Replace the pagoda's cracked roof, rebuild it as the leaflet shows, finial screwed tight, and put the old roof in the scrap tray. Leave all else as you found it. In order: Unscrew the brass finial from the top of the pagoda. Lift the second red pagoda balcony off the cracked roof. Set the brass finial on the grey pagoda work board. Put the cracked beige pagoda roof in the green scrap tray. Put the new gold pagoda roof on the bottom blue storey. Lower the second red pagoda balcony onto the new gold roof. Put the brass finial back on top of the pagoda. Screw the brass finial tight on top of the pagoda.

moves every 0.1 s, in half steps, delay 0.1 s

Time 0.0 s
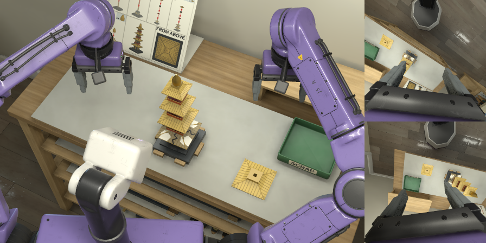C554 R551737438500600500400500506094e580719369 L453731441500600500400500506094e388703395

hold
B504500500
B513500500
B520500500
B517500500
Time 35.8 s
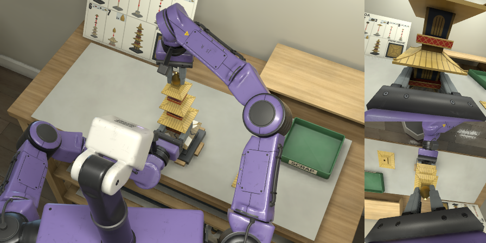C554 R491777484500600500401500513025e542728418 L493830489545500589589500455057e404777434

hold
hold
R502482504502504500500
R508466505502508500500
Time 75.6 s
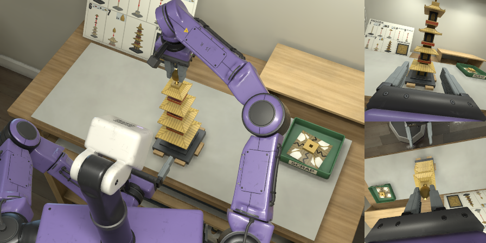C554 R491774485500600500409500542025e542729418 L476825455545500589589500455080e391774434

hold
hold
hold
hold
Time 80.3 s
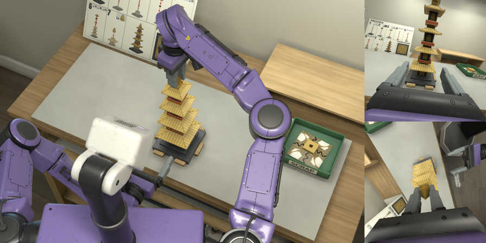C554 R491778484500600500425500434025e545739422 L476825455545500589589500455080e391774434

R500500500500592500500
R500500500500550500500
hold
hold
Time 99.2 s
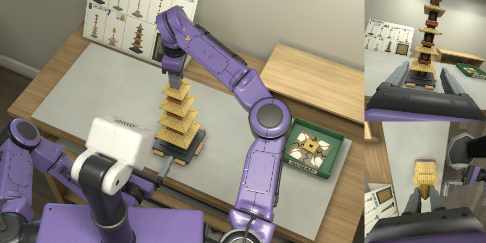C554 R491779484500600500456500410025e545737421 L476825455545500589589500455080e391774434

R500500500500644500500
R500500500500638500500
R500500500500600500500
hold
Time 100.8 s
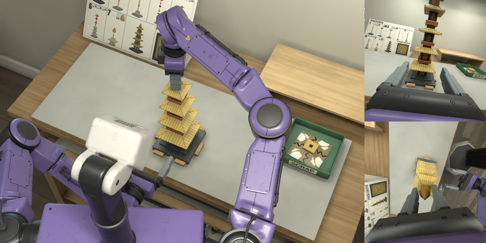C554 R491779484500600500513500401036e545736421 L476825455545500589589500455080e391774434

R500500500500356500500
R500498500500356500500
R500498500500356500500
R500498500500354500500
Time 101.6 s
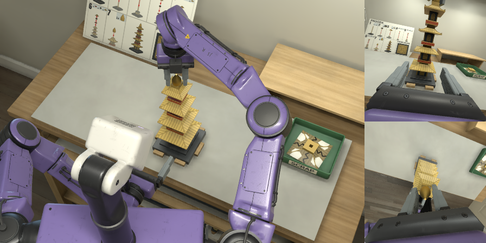C554 R491779484500600499597500523036e544733420 L476825455545500589589500455080e391774434

R500498500502356500500
R500500500500354500500
R500500500500354500500
R500500500500354500500
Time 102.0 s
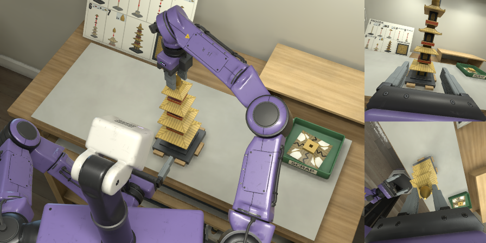C554 R491779484500600500548500588036e543732419 L476825455545500589589500455080e391774434

R500498500500356500500
R500500498500356500500
R500498500500356500500
R500500500500354500500
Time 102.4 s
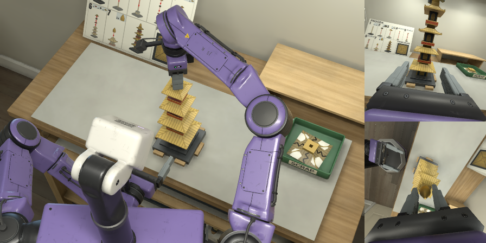C554 R491779484500600500467500594036e543731419 L476825455545500589589500455080e391774434

R500500500500354500500
R500500500500354500500
R500500500500362500500
R500498500500402500500
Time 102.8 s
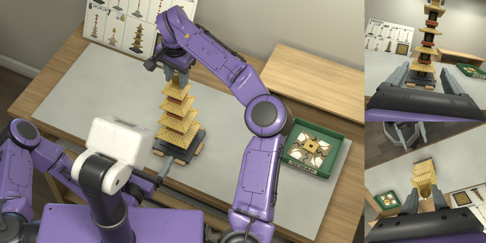C554 R491779484500600500408500539036e543730418 L476825455545500589589500455080e391774434

R500500498500454500464
R500500498500528500500
R500500498500588500500
R500500498498628500500
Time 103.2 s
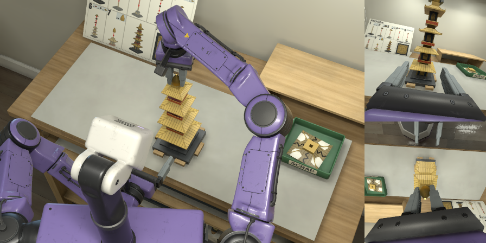C554 R491779484500600500407500536025e543730418 L476825456545500589589500455080e391774434

R500500498498642500500
R500500498500646500500
R500500498500646500500e506512504
R500500500500646500500
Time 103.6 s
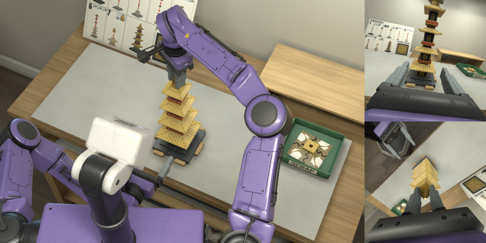C554 R491779484500600500463500593025e543731419 L476825456545500589589500455080e391774434

R500500500500646500500
R500500500500644500500
R500500500500644500500
R500500500500646500500
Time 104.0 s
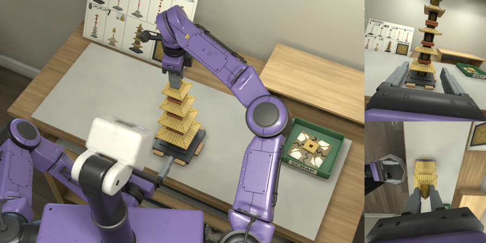C554 R491779484500600500544500590025e544732419 L476825455545500589589500455080e391774434

R500500500500646500500
R500500500500646500500
R500500500500646500500
R500500500500646500500
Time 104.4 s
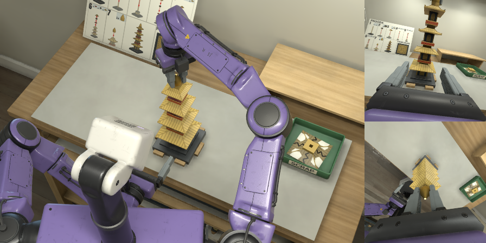C554 R491779484500600500596500528025e544733420 L476825455545500589589500455080e391774434

R500500500500646500500
R500500500500646500500
R500500500500640500500
R500500500500616500500
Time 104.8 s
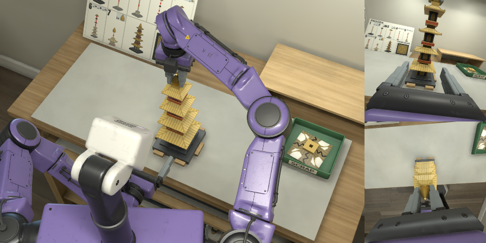C554 R491779484500600500585500448025e544734420 L476825455545500589589500455080e391774434

R502500500500586500500
R500500500500562500500
R500500500500552500500
R500500498500550500500
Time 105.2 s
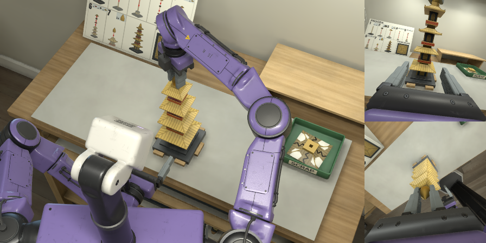C554 R491779484500600500555500417025e544735420 L476825455545500589589500455080e391774434

R500500500500550500500
R500500500500548500500
R500500500500548500500
R500500500500548500500
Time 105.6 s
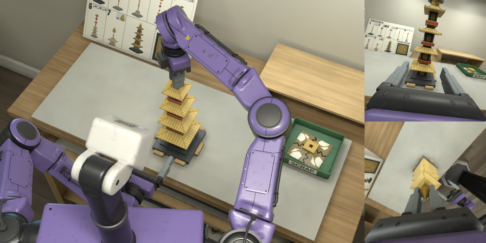C554 R491779484500600500531500405025e544735421 L476825455545500589589500455080e391774434

R500500500500550500500
R500500500500550500500
R500500500500550500500
R500500500500550500500
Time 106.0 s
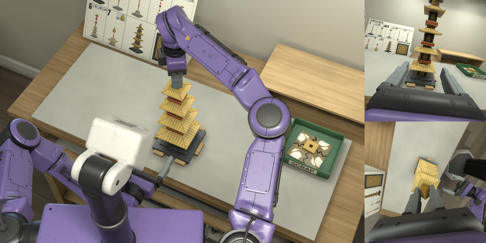C554 R491779484500600500503500400025e545736421 L476825455545500589589500455080e391774434

R500500500500550500500
R500500500500550502500
R500500500500550502500
R500500500500548500500
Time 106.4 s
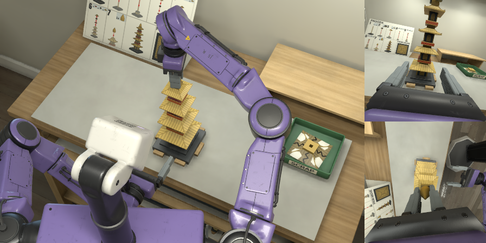C554 R491779484500600500475500403024e545737421 L476825455545500589589500455080e391774434

R500500500500548500500
R500500500500490500500
hold
hold
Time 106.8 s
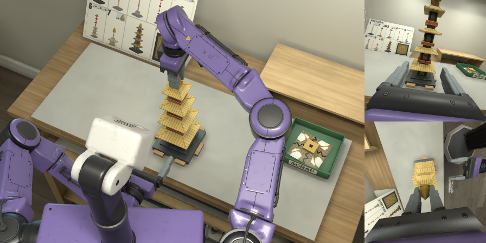C554 R491779484500600500468500405024e545737421 L476825455545500589589500455080e391774434

hold
hold
R500500500500498500540
R500500500500498500540
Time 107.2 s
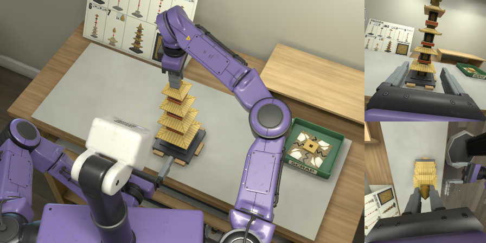C554 R491779484500600500472500404039e545737421 L476825455545500589589500455080e391774434

R500500500500498500531
hold
R500500500500500500500
hold
R500496500
R500488500
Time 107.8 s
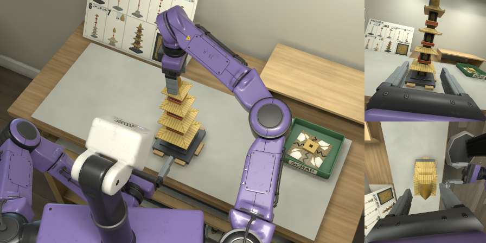C554 R491779484500600500472500404070e545737421 L476825455545500589589500455080e391774434

R500472498
R500448498
R501430494
R505424484
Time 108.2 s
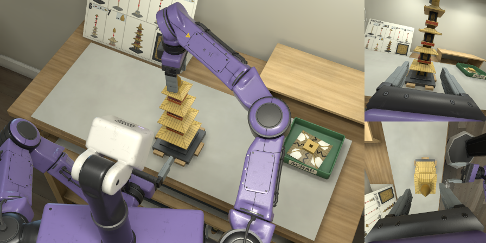C554 R491774484500600500472500404070e543733420 L476825456545500589589500455080e391774434

R509436467
R519454437
R528472412
R535482393
